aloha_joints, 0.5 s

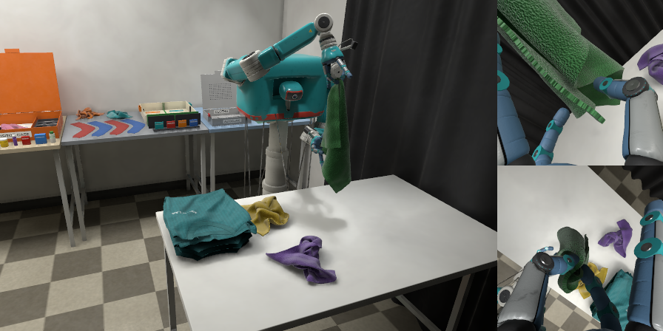R joints 96 26 -42 76 73 -104 158, 534 -30 1388, 38 18 -91, -3 -98 -21, 0, tips 0 -10 121, 85 0 117, 0 4 118, -75 0 122. L joints 5 -6 -43 99 111 40 -27, 481 0 1089, 99 -14 -1, -14 -99 0, 43, tips 0 29 122, 94 0 110, 0 -27 122, -95 0 109. Torso joints 626. Base. Camera 1690 -830 1615, -86 34 -39, 35 93 3
[0.085, -0.107, -0.751, 1.730, 1.933, 0.700, -0.474, 0.34, 0.000, 0.029, 0.122, 0.094, 0.000, 0.110, 0.000, -0.027, 0.122, -0.095, 0.000, 0.109, 1.677, 0.462, -0.736, 1.328, 1.272, -1.813, 2.764, 0.00, 0.000, -0.010, 0.121, 0.085, 0.000, 0.117, 0.000, 0.004, 0.118, -0.075, 0.000, 0.122, 0.626, 0.000, 0.000, 0.000]

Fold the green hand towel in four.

[0.091, -0.111, -0.749, 1.723, 1.934, 0.700, -0.474, 0.19, 0.000, 0.017, 0.120, 0.095, 0.000, 0.110, 0.000, -0.012, 0.118, -0.094, 0.000, 0.111, 1.677, 0.463, -0.736, 1.328, 1.271, -1.813, 2.766, 0.00, 0.000, 0.009, 0.108, 0.085, 0.000, 0.118, 0.000, -0.017, 0.101, -0.075, 0.000, 0.122, 0.626, 0.000, 0.000, 0.000]
